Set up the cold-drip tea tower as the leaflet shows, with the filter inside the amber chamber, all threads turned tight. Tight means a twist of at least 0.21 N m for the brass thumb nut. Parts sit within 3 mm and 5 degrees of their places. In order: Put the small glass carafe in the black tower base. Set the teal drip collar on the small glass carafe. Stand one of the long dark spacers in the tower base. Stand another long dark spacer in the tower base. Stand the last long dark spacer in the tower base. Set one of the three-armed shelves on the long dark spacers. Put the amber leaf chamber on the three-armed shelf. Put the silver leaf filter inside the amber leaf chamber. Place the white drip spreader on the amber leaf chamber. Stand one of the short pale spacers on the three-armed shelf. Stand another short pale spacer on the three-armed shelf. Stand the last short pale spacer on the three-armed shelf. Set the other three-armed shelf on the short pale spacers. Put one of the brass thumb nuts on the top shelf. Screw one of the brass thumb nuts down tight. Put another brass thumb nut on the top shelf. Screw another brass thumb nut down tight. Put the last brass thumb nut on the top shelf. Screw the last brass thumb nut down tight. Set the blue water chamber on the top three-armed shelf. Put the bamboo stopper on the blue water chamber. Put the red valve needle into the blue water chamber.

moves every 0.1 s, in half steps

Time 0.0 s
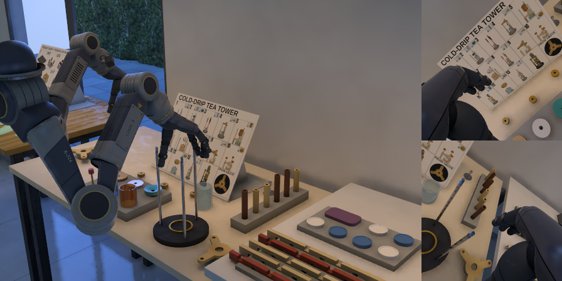C520 R479624553500600500580500560096t515488623i521606624m504606625r487607622l472604602e439623482 L431615641500600500420500440096t515512623i521394624m504394625r487393622l472396602e390613574

R497498500 L497500500
Lm500502500
Li498500500m500519499r500511501l500502501
L497498500i496500500m500544485r500542494l502524507
Li495500500m501556462r502564467l506554496
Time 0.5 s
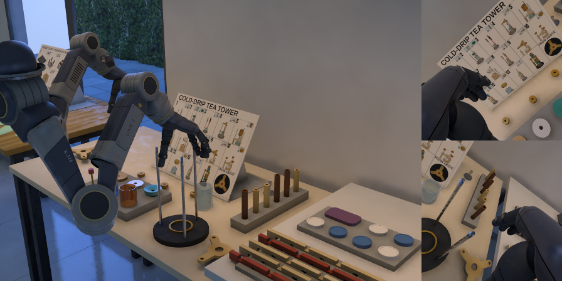C520 R479624553500600500580501560096t515488623i521606624m504606625r487607622l472604602e439623482 L432615641500600500420500440087t515512623i518395624m504426618r487421621l473409608e390613574

Lm502542456r503552448l507562468
Li498500500m502519468r502525453l504539454
Ll501512464
Lm501502493l500500483
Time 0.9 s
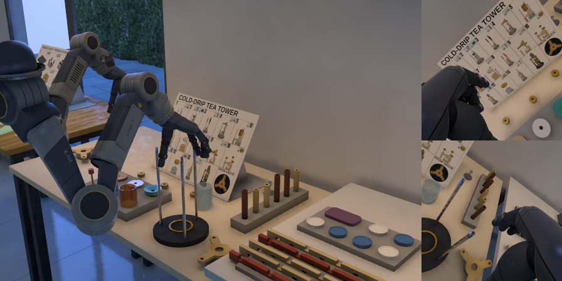C520 R479624553500600500580500560096t515488623i521606624m504606625r487607622l472604602e439623482 L432614641500600500420500440072t515512623i516395624m506456579r490460568l478461564e390613574

Lm500500495r500499497
Rm500498500 Lr500500498
Ri498500500m500481499r500489501l500498501 Lr500500499l501500498
Ri496500500m500456485r500458494l502476507
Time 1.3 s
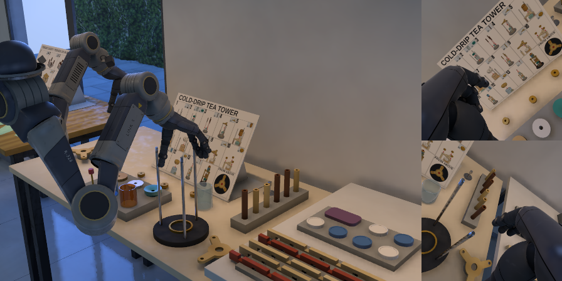C520 R479624553500600500580500560096t515488623i520606624m504595625r487600622l472603603e439623482 L432614641500600500420500440072t515512623i516395624m506456574r490460566l478462560e390613574

Ri495500500m502444462r502436467l506446496
Rm502457456r503448447l507438468
Ri498500500m502481468r502475456l504461454
Rl502488462
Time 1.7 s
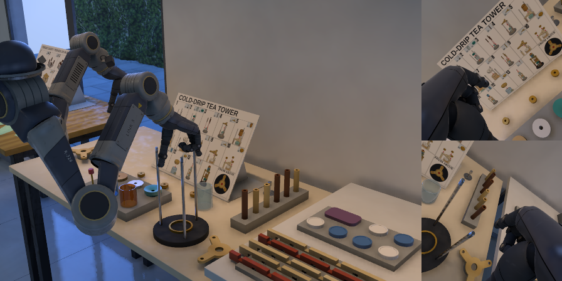C520 R479624553500600500580500560071t515488623i516604624m506544580r490540572l478538570e439623482 L432614641500600500420500440072t515512623i516395624m506456574r490460566l479461559e390613574

Rm500499494
Rm500500495r500501495l501500494 Lt500499500i500501500
R508492489505498503500l500500498 L509508494500502500500t500491501i500509501
R527484473511494508500 L529522486502508501500t500495502i500506502
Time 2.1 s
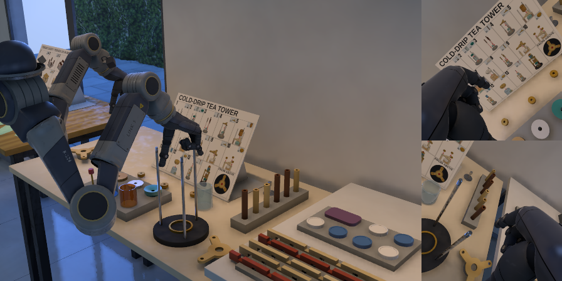C520 R481623551498600502580501561072t515488623i516605624m506544575r490540567l479539560e438623481 L433616640500600500419500442064t515507624i516400625m506456574r490460566l479461559e389614574

R542480459518490513500 L551538477503514502500t500476503i500523503m500500498r500499498l500499498
R549478452523488519500 L565552470506518502500t500495501i500505501m500501500r500499500l500499500
R553476450525488523500 L575558467508522503500t500480501i500520500m500500498r500499498l500499499
R553476450525488523500 L578560467508524503500t500506498i500492498m500500501r500500501l500500501
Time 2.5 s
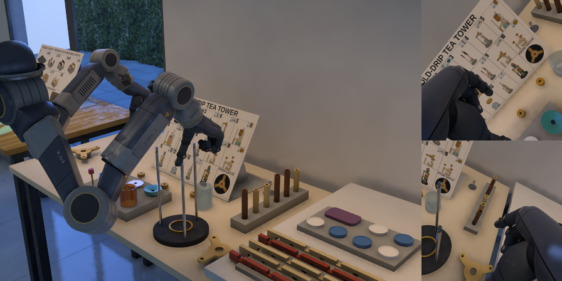C520 R492618541482597518574501568072t515488623i516605624m506544574r490540567l478539560e438621478 L449627634497600505411499454041t515492626i515416627m506457573r490459565l478460559e385618573

R551476453523488519500 L578560467506526502500t500493500i500506500m500500499r500500499l501500500e493508500
R547478455520490517500 L575560467507526500500t500510499i500489499m500500501r500501501l501501501
R533484467513492512500 L576558466509528501500t500506499m500500501r500500501
R513492485 L576560466509528501500
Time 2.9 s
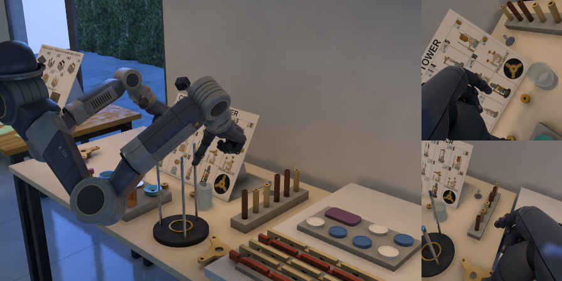C520 R501614533469591529569500573072t515488623i516605624m506544574r490540567l478539560e442615477 L466641626495599511404499473052t515499625i515407626m506457574r490460566l479461560e385619574

R500496497502500501500 L578560467508526499500
Re499496494 L576558469508526499500
L574558469508524499500
L572558468508522499500
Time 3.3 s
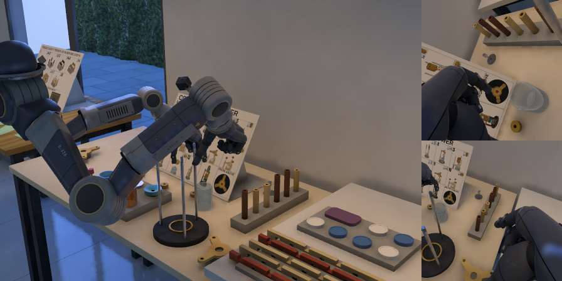C520 R500614533469590529569500573072t515488623i516605624m506544574r490540567l478539560e442615476 L483655619497598518400499491054t515500624i515406626m506456574r490460566l479461560e388618579

L559558473507518497500
L542550483505512496500
L522534493502506497500
L507512497
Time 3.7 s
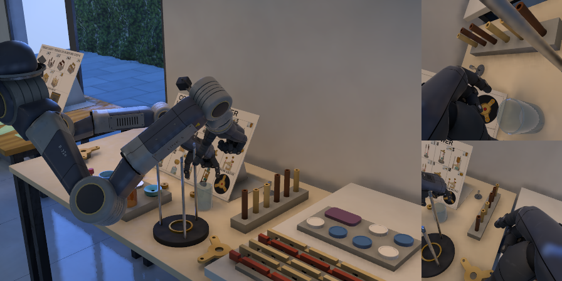C520 R500614533469590529569500573072t515488623i516605624m506544574r490540567l478539560e442615476 L491664616499598521400499499054t515500624i515406626m506456574r490460566l479461560e391616584

hold
hold
hold
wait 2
R496498502 L495496504
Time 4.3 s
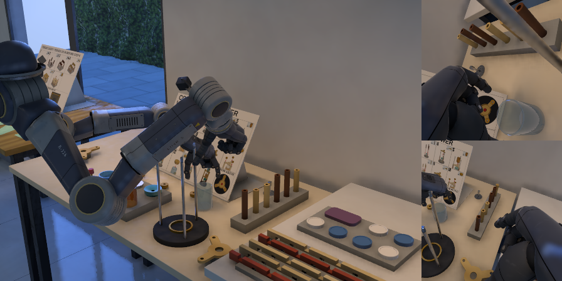C520 R500614533469590529569500573072t515488623i516605624m506544574r490540567l478539560e442615476 L491664616500598521400500499054t515500624i515406626m506456574r490460566l479461560e391616584

hold
hold
hold
L498518499
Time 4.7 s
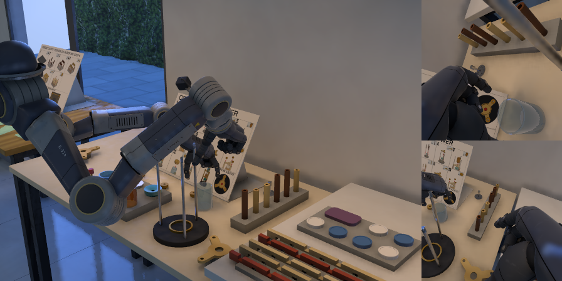C520 R500614534469590529569500573072t515488623i516605624m506544574r490540567l478539560e442615476 L491664616500598521400500499054t515500624i515406626m506456574r490460566l479461560e391616584

L500536500e503498507
L499542502
L499536502
R496498499 L497532500
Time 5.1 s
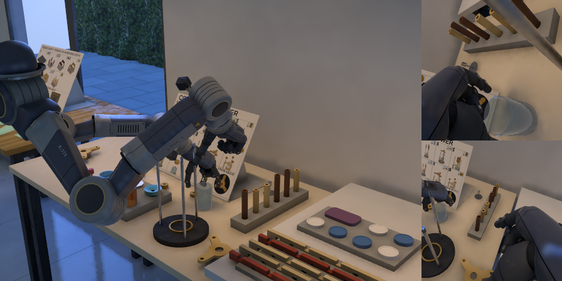C520 R500614534469590529569500573072t515488623i516605624m506544574r490540567l478539560e442615476 L492673616500598521400500499054t515500624i515406626m506456574r490460566l479461560e391616585

L496524499
L496512499
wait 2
Lt500495500i500503500
Lt500488500i500511500
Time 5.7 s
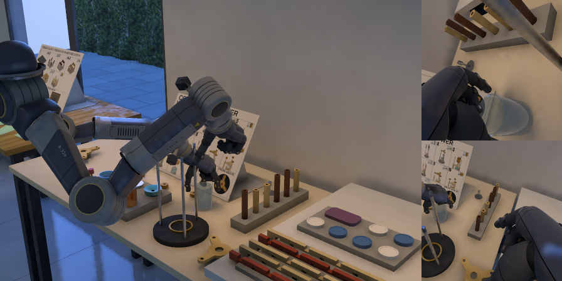C520 R500614533469590529569500573072t515488623i516605624m506544574r490540567l478539560e442615476 L491676616500598521400500499053t515500624i515407626m506456574r490460566l479461560e391617586

Lt500488500
Lt500488500i500510500
Lt500489500i500510500
Lt500501500i500500499
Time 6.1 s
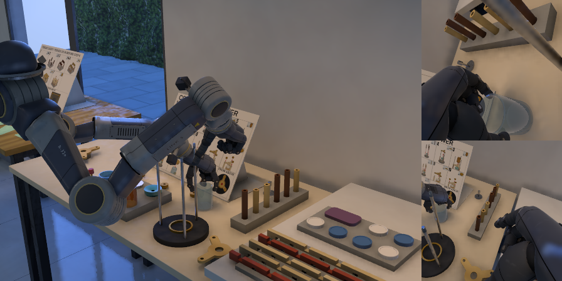C520 R500614533469590529569500573072t515488623i516605624m506544574r490540567l478539560e442615476 L491676616500598521400500499034t515487625i515419626m506456574r490460566l479461560e391617586

Lt500496500i500504500m500500499r500500499l500499499
Lt501491499i501510499m500500497r500500497l500500497
L497494500t501487499i501513499l501500497
L497468500m500500497r500500497l501500497
L497438500t500484498i501515498m500500497r500500497l501499497
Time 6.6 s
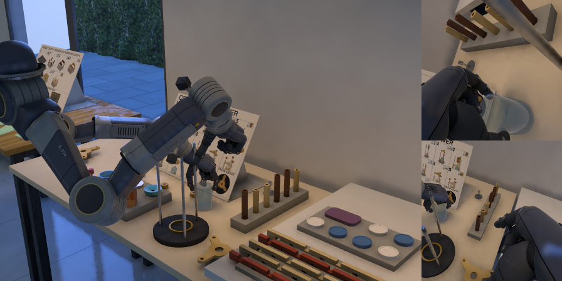C520 R500614533469590529569500573072t515488623i516605624m506544574r490540567l478539560e442615476 L491673616500598521400500499034t515486625i515419626m506456571r490460563l479461557e391617586

L498410499m500500497
L497394500i501515498m500500497r500500497l500500498
L497386500m500500497r500500497l500500498e521464481
L497386500e523458485
